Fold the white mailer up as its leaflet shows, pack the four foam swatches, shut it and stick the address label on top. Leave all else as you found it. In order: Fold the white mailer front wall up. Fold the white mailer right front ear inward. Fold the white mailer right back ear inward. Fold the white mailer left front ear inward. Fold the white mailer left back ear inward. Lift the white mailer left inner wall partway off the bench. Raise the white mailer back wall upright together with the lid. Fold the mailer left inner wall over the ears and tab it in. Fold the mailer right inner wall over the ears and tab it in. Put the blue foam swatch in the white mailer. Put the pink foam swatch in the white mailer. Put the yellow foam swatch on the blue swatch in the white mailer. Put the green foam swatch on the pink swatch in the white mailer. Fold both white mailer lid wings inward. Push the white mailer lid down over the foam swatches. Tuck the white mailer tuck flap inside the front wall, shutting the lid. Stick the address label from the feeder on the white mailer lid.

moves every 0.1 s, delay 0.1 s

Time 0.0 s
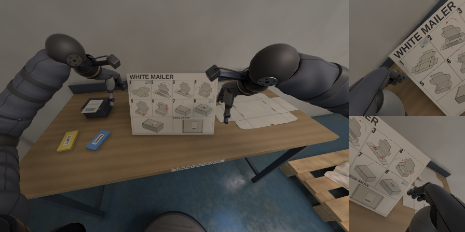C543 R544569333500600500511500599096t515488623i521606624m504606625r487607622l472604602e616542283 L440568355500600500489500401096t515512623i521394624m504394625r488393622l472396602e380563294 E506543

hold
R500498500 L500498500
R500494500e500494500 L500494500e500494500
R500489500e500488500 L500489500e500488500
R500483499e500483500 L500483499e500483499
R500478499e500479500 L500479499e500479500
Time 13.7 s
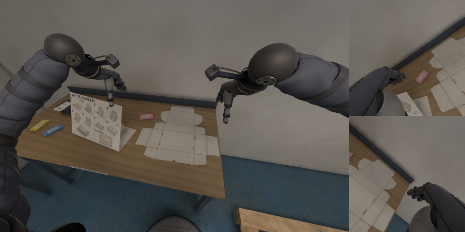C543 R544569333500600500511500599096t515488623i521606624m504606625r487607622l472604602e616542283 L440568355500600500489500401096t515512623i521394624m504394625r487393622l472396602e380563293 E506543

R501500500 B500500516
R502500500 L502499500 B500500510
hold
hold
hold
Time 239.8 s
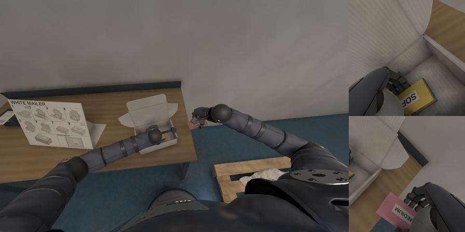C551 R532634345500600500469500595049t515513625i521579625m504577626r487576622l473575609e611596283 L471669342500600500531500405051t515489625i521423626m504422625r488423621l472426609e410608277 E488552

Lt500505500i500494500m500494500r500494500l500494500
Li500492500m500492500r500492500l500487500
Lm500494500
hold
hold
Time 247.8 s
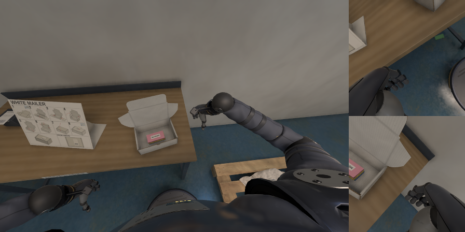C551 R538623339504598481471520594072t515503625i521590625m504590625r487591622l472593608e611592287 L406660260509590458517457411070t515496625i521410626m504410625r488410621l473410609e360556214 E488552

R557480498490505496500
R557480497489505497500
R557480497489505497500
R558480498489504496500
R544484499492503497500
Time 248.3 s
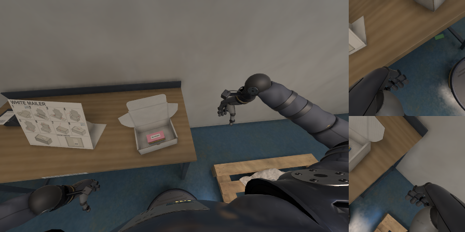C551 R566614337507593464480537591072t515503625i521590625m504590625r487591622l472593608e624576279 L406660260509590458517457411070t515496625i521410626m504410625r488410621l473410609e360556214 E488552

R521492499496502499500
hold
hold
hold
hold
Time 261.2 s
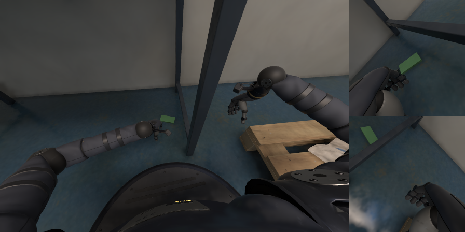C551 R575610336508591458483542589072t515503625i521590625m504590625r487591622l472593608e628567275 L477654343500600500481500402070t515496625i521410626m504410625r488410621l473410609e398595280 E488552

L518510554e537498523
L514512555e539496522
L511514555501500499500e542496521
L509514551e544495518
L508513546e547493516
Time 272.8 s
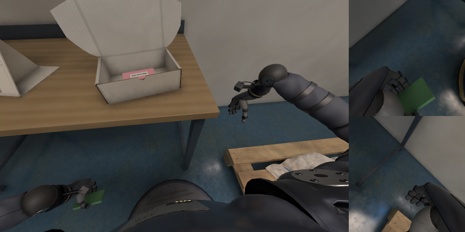C551 R575609336508591458483542589072t515503625i521590625m504590625r487591622l472593608e628568275 L406656260508591459518458411048t515486625i521422625m504423625r488423621l472425609e361554212 E488552

R500482500e500482500 L500482500e500483500
R500483500e500483500 L500483500e500483500
R500485500e500483500 L500485500e500484501
R500488500e500483499 L500489500e500486503
R500492500e500487499 L500492500e500490503
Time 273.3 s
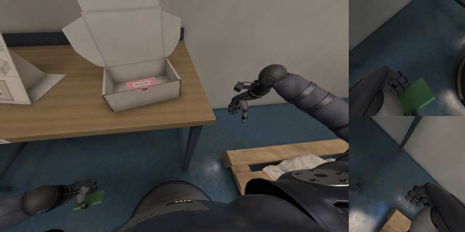C551 R575609336508591458483542589072t515503625i521590625m504590625r487591622l472593608e628568275 L406657260508591459517458411048t515486625i521422625m504423625r488423621l472425609e361554212 E488552

R500495500e500492500 L500495500
Re500499500
hold
hold
hold
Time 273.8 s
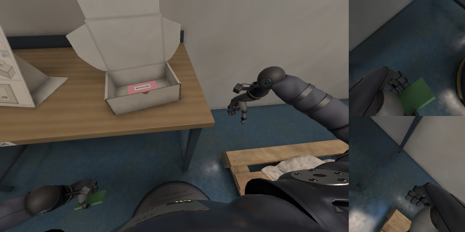C551 R575611336508591458483542589072t515503625i521590625m504590625r487591622l472593608e628568275 L406658260508591459517458411048t515486625i521422625m504423625r488423621l472425609e360554213 E488552

R500497500 L500497500
R500494500e500494500 L500494500e500494500
R500491500e500489500 L500491500e500490500
R500488500e500486500 L500488500e500488500
R500485500e500485500 L500485500e500485500
R500481500e500482500 L500481500e500481500
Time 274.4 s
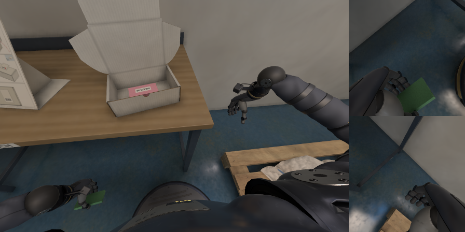C551 R575610336508591458483542589072t515503625i521590625m504590625r487591622l472593608e628566275 L406658260508591459517458411048t515486625i521422625m504423625r488423621l472425609e361553213 E488552

R500479499e500480500 L500479500e500479500
R500476499e500479501 L500476500e500478499
R500476500e500480501 L500476500e500478498
R500479500e500482501 L500479499e500480498
R500483500e499484501 L500482500e500483499
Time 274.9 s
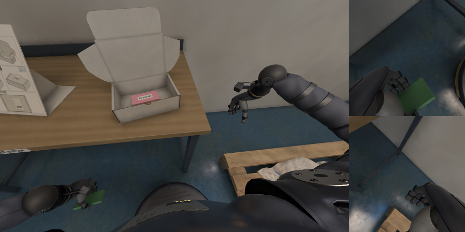C551 R575609336508591458483542589072t515503625i521590625m504590625r487591622l472593608e628566275 L406656260508591459518458411048t515486625i521422625m504423625r488423621l472425609e361552212 E488552

R500484500e499484500 L500484500e500484500
R500482500e499482500 L500483500e500482500
R500480500e500480500 L500481500e500480500
R500479500e500479501 L500479500e500479500
R500480500e500480500 L500480500e500480500
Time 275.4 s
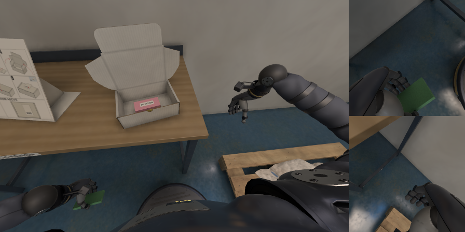C551 R575609336508591458483542589072t515503625i521590625m504590625r487591622l472593608e628566275 L406656260508591459517458411048t515486625i521422625m504423625r488423621l472425609e361552212 E488552

R500481500e500481500 L500481500e500481500
R500482500e500481500 L500482500e500482500
R500481500e500482500 L500481500e500481500
R500481500e500481500 L500481500e500481500
R500481500e500481501 L500481500e500481500
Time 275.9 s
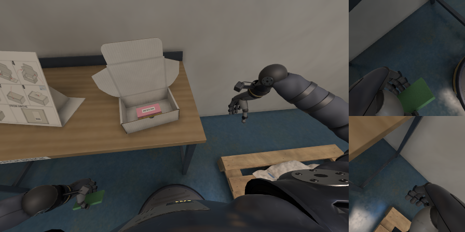C551 R575609336508591458483542589072t515503625i521590625m504590625r487591622l472593608e628567275 L406656260508591459517458411048t515486625i521422625m504423625r488423621l472425609e361553212 E488552

R501482500e500482500 L500482500e500482500
R500482500e500483500 L500482500e500482500
R500483500e500482500 L500482500e500482500
R500481500e500482501 L500482500e500482500
R500482500e500483501 L500482500e501482500
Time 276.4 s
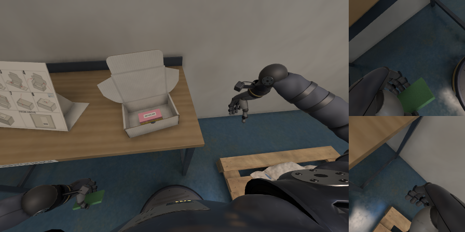C551 R575609336508591458483542589072t515503625i521590625m504590625r487591622l472593608e628566275 L406656260508591459517458411048t515486625i521422625m504423625r488423621l472425609e361552212 E488552

R500485500e500484500 L500485499e501484501
R500484500e500484500 L500484500e500484500
R500483500e499484500 L501483500e500484499
R500483500e500483500 L500483500e500484500
R500483499e500482500 L500482501e500483500
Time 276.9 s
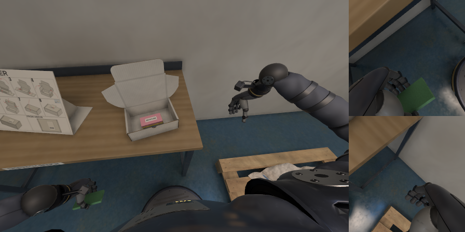C551 R575608336508591458483542589072t515503625i521590625m504590625r487591622l472593608e628566275 L406656260508591459517458411048t515486625i521422625m504423625r488423621l472425609e361552212 E488552

R500483500e500483500 L500483499e500483500
R500484500e500483500 L500484500e500483500
R500483500e499483500 L500483500e500483500
R500481500e500482500 L500481500e500482500
R500481500e500481500 L500481500e500481500
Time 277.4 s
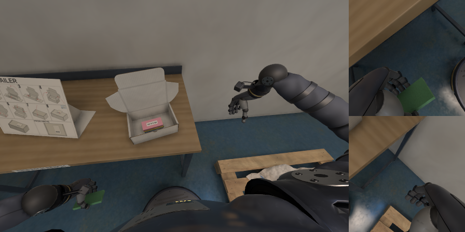C551 R575609336508591458483542589072t515503625i521590625m504590625r487591622l472593608e628566275 L406656260508591459517458411048t515486625i521422625m504423625r488423621l472425609e361552212 E488552

R500481500e500481500 L500482500e500481500
R500481500e500481500 L500482500e500481500
R500480500e500481500 L500480500e500480500
R500480500e500480500 L500479500e500480500
R500481500e500480500 L500481500e500481500
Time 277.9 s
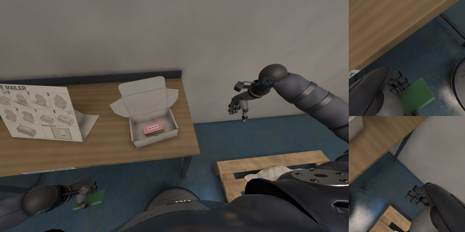C551 R575609336508591458483542589072t515503625i521590625m504590625r487591622l472593608e628567275 L406656260508591459517458411048t515486625i521422625m504423625r488423621l472425609e361553212 E488552

R500481500e500481500 L500482500e500482500
R500482500e500481500 L500482500e500481500
R500481500e500481500 L500480500e500480500
R500480500e500480500 L500480499e500480500
R500479500e500480500 L500480500e500480500
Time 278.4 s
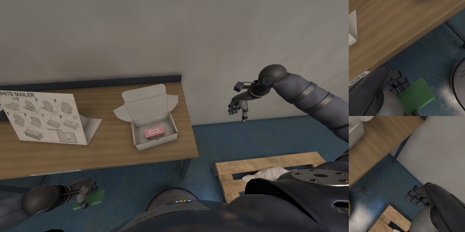C551 R575609336508591458483542589072t515503625i521590625m504590625r487591622l472593608e628566275 L406656260508591459517458411048t515486625i521422625m504423625r488423621l472425609e361552212 E488552

R500480500e500480500 L500480500e500480500
R500480499e500480500 L500480500e500480500
R500481500e500481500 L500481500e500481500
R501483500e500481500 L500483500e500482501
R500486500e500481499 L500486500e500484502
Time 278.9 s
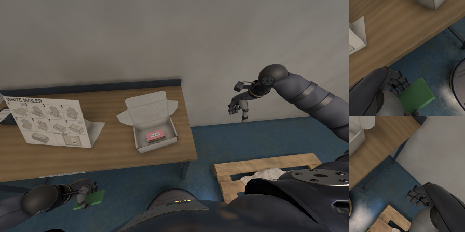C551 R575609336508591458483542589072t515503625i521590625m504590625r487591622l472593608e628567275 L406656260508591459517458411048t515486625i521422625m504423625r488423621l472425609e361553212 E488552

R500490500e500485499 L500490500e500488502
R500493500e500491500 L500493500e500492501
Re500496500 L500496500
hold
hold
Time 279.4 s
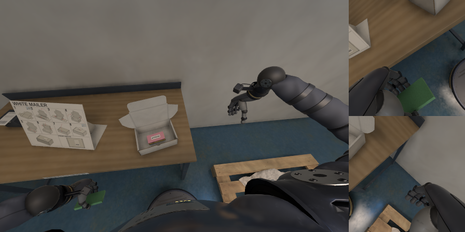C551 R575611336508591458483542589072t515503625i521590625m504590625r487591622l472593608e628567275 L406658260508591459517458411048t515486625i521422625m504423625r488423621l472425609e361554213 E488552

L502497503501500500500
L508488520505502501500
L516477538509503502500
L520472546511504502500
L521472547512504502500
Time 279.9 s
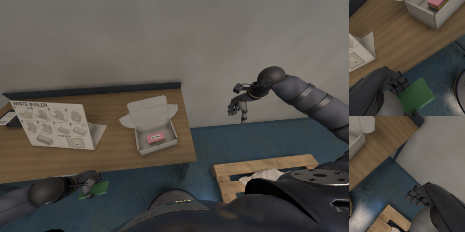C551 R575611336508591458483542589072t515503625i521590625m504590625r487591622l472593608e629567275 L410652271505594467515467407048t515486625i521422625m504423625r488423621l472425609e360557215 E488552

L523475547511503502500e499518527
L526480546510502501500
L532488545508500501500
L537495544506497501500
L540499543506496501500
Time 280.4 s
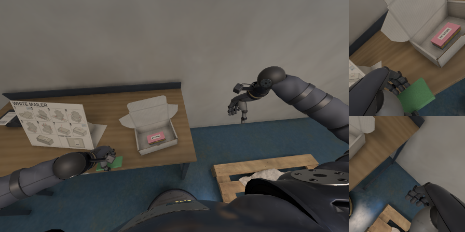C551 R575611336508591458483542589072t515503625i521590625m504590625r487591622l472593608e629567275 L425642297502599484513484402048t515486625i521422625m504423625r488423621l472425609e362569232 E488552

L541501541505495501500
L542502541505495501500
L542501541505495502500e536528553
L542501541504495502500e539522550
L542501541504496501500e542519545
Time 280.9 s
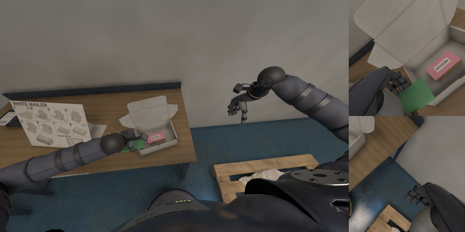C551 R575611336508591458483542589072t515503625i521590625m504590625r487591622l472593608e629567275 L448643319501600493522493403048t515486625i521422625m504423625r488423621l472425609e377588261 E488552

L542502541505496501500e544516540
L541504540505495501500e545513536
L536516535504495500500e542513527
L529528528503497500500
L516536516
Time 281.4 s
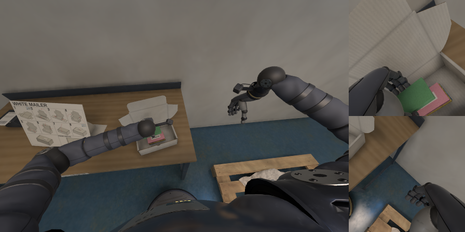C551 R575611336508591458483542589072t515503625i521590625m504590625r487591622l472593608e628567275 L469648340500600500531500405048t515486625i521422625m504423625r488423621l472425609e400596281 E488552

L505538504502500500500
L498530499
L498520498
L499515499500500500500
L500513499e502502500
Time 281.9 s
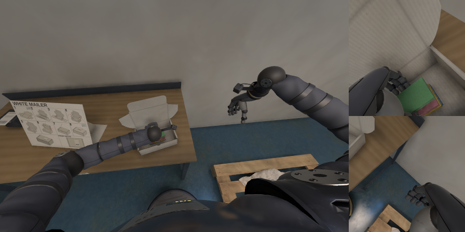C551 R575611336508591458483542589072t515503625i521590625m504590625r487591622l472593608e629567275 L471664343499600502531502405048t515486625i521422625m504423625r488423621l472425609e409604280 E488552

L500508500
hold
hold
hold
Lt500499500
